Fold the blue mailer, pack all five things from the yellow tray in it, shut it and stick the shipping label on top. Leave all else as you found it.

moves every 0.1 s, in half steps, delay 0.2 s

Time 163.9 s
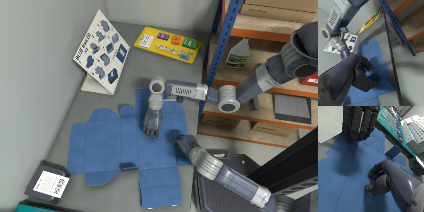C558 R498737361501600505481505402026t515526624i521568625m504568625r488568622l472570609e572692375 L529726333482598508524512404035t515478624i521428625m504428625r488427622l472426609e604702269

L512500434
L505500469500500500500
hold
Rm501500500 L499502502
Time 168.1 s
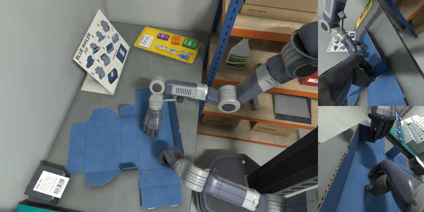C558 R498737361501600505481505402026t515526624i521568625m504568625r488568622l472570609e572692375 L510728318465593497514502401000t516462623i521449625m504448625r488454620l473450610e597701270

Rt500499500i500514501m500501500r500501500l500501500 Lt499488495r501501500
R503518502t500497500i500516501m500503500r500503500l500503500 L494504498t500494498i500503499m500503498
R502510501i500517501 Lt500501500i500499500m500499500r499500500
R497472500 L492504497t500501500i500498500m500498500r499498500l500498500
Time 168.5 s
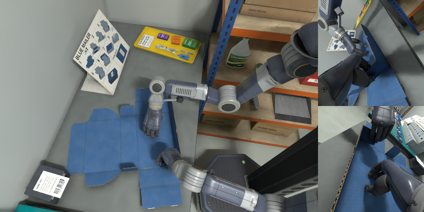C558 R498737361501600505481505402027t515526624i521568625m504568625r488569622l472571609e572692375 L508729318463593496515501401000t516462623i521449625m504448625r488454621l473450610e597701270

R489434502505498504500 L491502498501500498500t500502500i500497500m500497500r499496500l500496500
R472418514508488516500i500496500 L487498500501496486500t500503500i500496500m500496500r500495500l500495500
R458426529510476527500i500488499 L482494504502490474500t500511500i500487500m500486500r500482501l500484500
R446442542513470537500i500488499 L478494509504486468500t499517501i500481501m500481500r500479501l499480500
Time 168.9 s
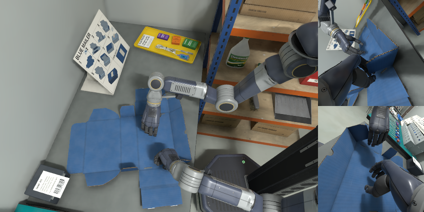C558 R495728362499600507483507402039t515523624i521584626m504571625r488571622l472573609e571691375 L506730318465594496515501401003t516464623i521446625m503446625r487452621l473448610e596701270

R437456548513466540500 L477494510503486465500t499513501l500485500
R432466551513468537500 L479496512503488465500r501489500l501490500
R429474552511472533500 L481498518503490470500t500502500i500497500l501494499
R425490551507484520500 L490504550502494481500r500496500
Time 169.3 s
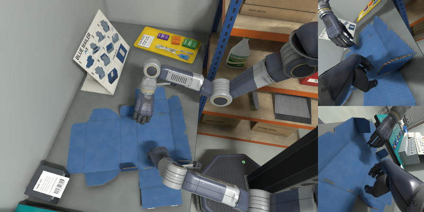C558 R481716371470595512503514401032t515523624i521571625m504571625r487571622l472573609e564686379 L501729320489599496525498403037t515480624i521428626m503427625r487430622l472428610e583696273

R427506548 L499510582499496494500
R456520529 L504528585497494500500
R488530509 L507540568494494501500
R503536492 L507540538496496499500
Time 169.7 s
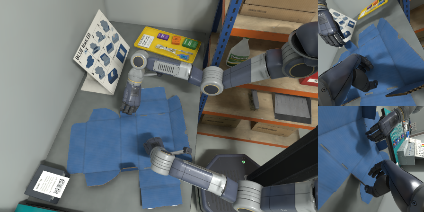C558 R465715382458590513511519402032t515523624i521571625m504571625r487571622l472573609e554674385 L500731333502600496529495404040t515480624i521426626m503426625r487425622l473423609e574690278

R505534484 L504534511
R506528475 L504522498
R505524474 Li500496501m501498501
R502514484 Li500495501
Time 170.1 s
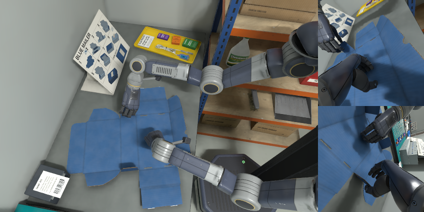C558 R464723381458590513511519402032t515523624i521571625m504571625r488571622l472573609e553673385 L500737340502600494532494405037t515480624i521429625m503428624r487425622l473423609e572688283

Lm501497501
R501500498 L506520492i500494501
L506520492496500499500i499493502m500496502
Li499492502
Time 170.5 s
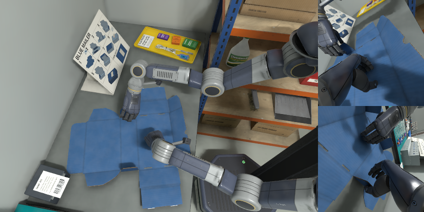C558 R465725378458590513511519402032t515523624i521571625m504571625r488571622l472573609e554674384 L500737340502600495532495405037t515481624i521429624m504428624r487425622l473423609e573688283

Li499492502m500496502
Li499491501m500495501
R500500497 Li499490501
hold
Li499490502m500495502
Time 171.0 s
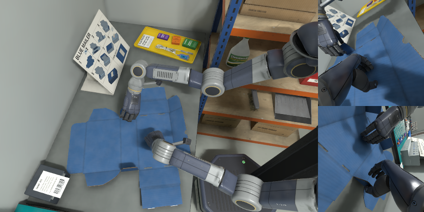C558 R465725378458590513511519402032t515523624i521571625m504571625r488571622l472573609e554674384 L500737340502600495532495405038t515481624i521429625m504427625r487425622l473423609e573688282

Li499489502
hold
Rt500504500i500495500m500495500r500495500l500495500 Li499488501
hold
Rt500504500i500495500m500495500r500495500l500495500 Li499487501
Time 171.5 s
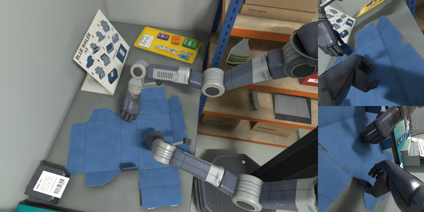C558 R465725377458590513511519402032t515523624i521571625m504571625r488571622l472573609e554674384 L500737340502600495532495405039t515481624i521428625m504426625r487425622l473423609e573688282

Rt500504500i500495500m500495500r500495500l500495500
Rt500504500i500495500m500495500r500495500l500495500
Rt500504500i500495500m500495500r500495500l500495500 Li499486501
Rt500504500i500494500m500495500r500495500l500495500
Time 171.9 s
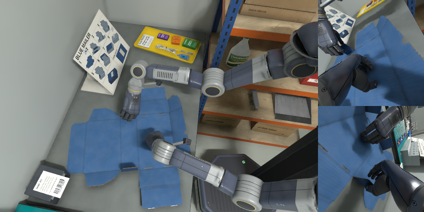C558 R465725378458590513511519402020t515528624i521563626m504563625r487564622l472565609e554674384 L500737340502600495531495405039t515481624i521428625m504426625r487425622l473423609e573688282

Rt500504500i500494500m500495500r500495500l500495500 Li499485501
Rt500505500i500494500m500495500r500495500l500495500
Rt500505500i500494500m500495500r500494500l500495500 Li499485501
Rt500505500i500495500m500495500r500494500l500495500
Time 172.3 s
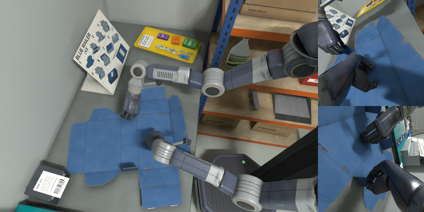C558 R465725378458590513511519402010t515532624i521557626m504558625r487558622l472560609e554674384 L500737340502600495531495405039t515481624i521427625m504426625r487425622l473423609e573688282

Rt500505500m500496500 Li499484501
R510498500500504503500t500506498i500495498m500499499r500494500l501494500
R530494500503510510500t502520492i499488495m500496497
R546494499504516515500t505532484i498483492m500493496r501494497
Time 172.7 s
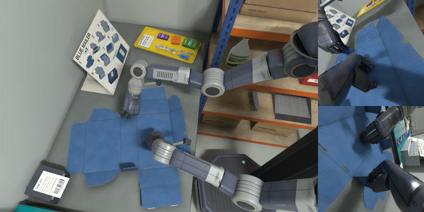C558 R465725378458590513510519402001t515536625i521552626m504552626r487551622l472553609e554674384 L500737340502600495531495405039t515481624i521427625m504425625r487425622l473423609e573688282

R552498497504522515500t506536481i498482491m500493496r502492496 Li499483500
R554506495500524513500t507536481i497481491m501492496
R554514495495526514500i497482491r502493497 Lm499496501
R551520495490526513500t509536481m501493497r502492496 Lm499497501
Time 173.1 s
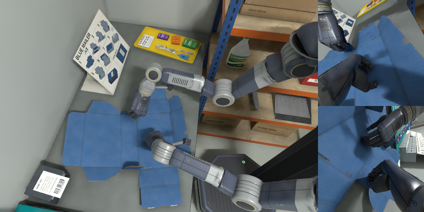C558 R473724377450584521495522403000t513537624i522549625m504550624r487551623l473549609e568688381 L500737340502600496531495405042t515481624i521422625m505425625r487425622l473423609e573688282

R548528496486526512500 Li500490501
R541536495480522510500 Li500491501
R536542499476520509500 Li500492501
R526540502479514504500t512537480i498484492r501492496l506498499 Li500493501m499499501
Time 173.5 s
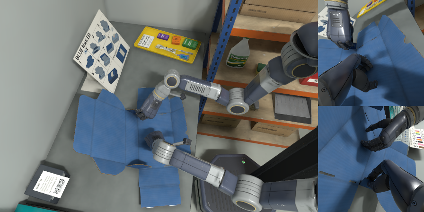C558 R482726376444579525475512404000t511537624i521548625m505550624r487551623l470549609e585698377 L500737340501600496531495405043t515481624i521421625m504424625r487425622l473423609e573688282

R518534503t509536482i498482491m500492496r501493497l506498499 Li500494501
Li501495501m499500501
Li501496501
R506526505496504489500 Li501497501m500500501
